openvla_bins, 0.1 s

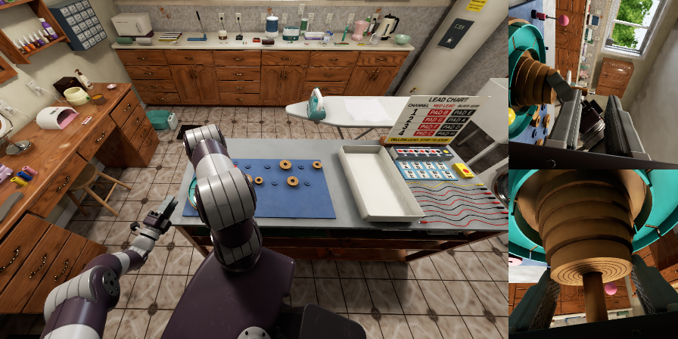R -216 52 889, -32 -1 95, -88 38 -30, 80. L -336 128 736, 29 -76 59, 0 -61 -79, 28. Base. Head -69 52. Camera 854, 0 -61 -79

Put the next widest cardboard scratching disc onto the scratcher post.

128 128 128 128 128 128 254 128 128 128 128 128 128 77 128 128 128 128 128
